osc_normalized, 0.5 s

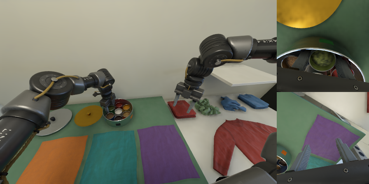R 404 -322 1043, -10 14 -98, -82 -57 0, 61. L 644 64 876, 0 0 -100, 81 -59 0, 56. Base. Head -14 37. Camera 135 -22 1397, 77 -20 -61, -25 -97 0

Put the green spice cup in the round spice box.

[0.000, 0.000, 0.000, 0.000, 0.000, 0.000, -0.11, 0.005, 0.002, -0.041, 0.000, 0.000, 0.000, 0.03, 0.000, 0.000, 0.000, 0.000, 0.000]
